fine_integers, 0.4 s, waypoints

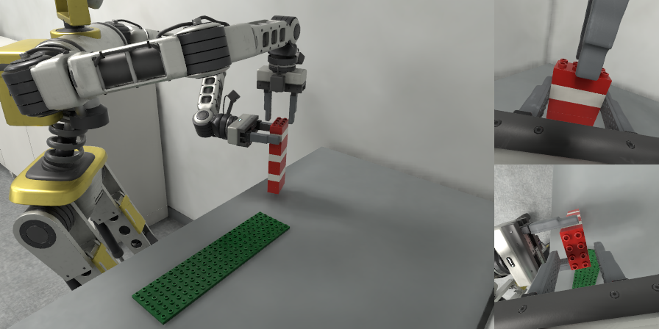R 503 25 232, 1 0 -100, 94 -35 1, 50. L 503 26 184, 94 -35 0, -35 -94 0, 63. Base. Camera 410 -897 570, 1 89 -46, 100 -1 1
50278,2460,23160,25759,17927,76,4960,50258,2557,18384,20296,-3695,20281,6328,0,0,0

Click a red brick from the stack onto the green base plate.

50261,2457,21402,25623,18120,-10,960,50263,2570,18415,20288,-3693,20290,5300,12,-12,-2
